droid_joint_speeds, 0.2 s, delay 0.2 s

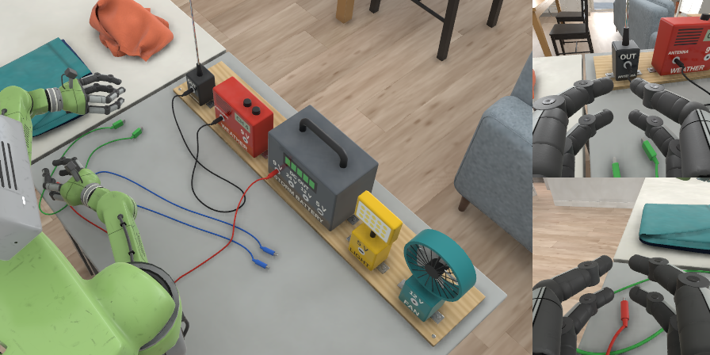R joints -55 -18 81 22 79 -37 24, 340 382 87, 8 96 -27, 100 -8 0, 15, tips 18 -15 146, 18 15 146, -18 16 147, -18 -16 146. L joints 45 -9 88 8 100 -89 27, 604 398 135, 83 -48 -28, -50 -87 0, 15, tips 18 16 147, 18 -16 147, -18 -16 146, -18 16 147. Torso joints 603. Base. Camera -94 -542 1331, 47 32 -82, 55 -83 0

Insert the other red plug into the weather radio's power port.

[0.02, 0.12, -0.28, 0.07, 0.16, 0.01, -0.20, 0.88, 0.000, 0.000, 0.000, 0.000, 0.000, 0.000, 0.000, 0.000, 0.000, 0.000, 0.000, 0.000, 0.00, 0.01, -0.01, 0.00, 0.00, 0.00, 0.00, 0.88, 0.000, 0.000, 0.000, 0.000, 0.000, 0.000, 0.000, 0.000, 0.000, 0.000, 0.000, 0.000, 0.000, 0.000, 0.000, 0.00]
